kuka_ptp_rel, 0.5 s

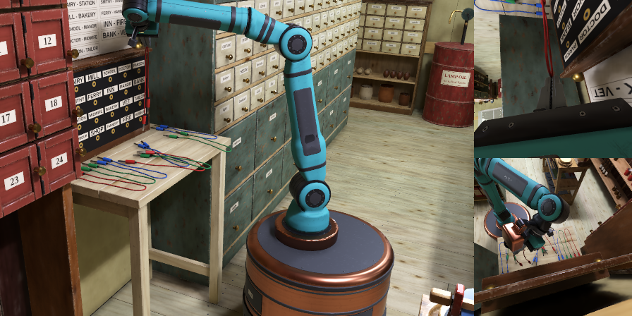R joints -33 7 76 -50 103 92, 674 200 388, 28 -71 -64, 93 37 0, 1. Camera -354 1794 678, 35 -86 -36, -92 -39 4

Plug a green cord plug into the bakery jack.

PTP_REL {A1 -0.53, A2 -2.07, A3 8.94, A4 1.06, A5 -4.00, A6 5.74}
GRIP(0.0)
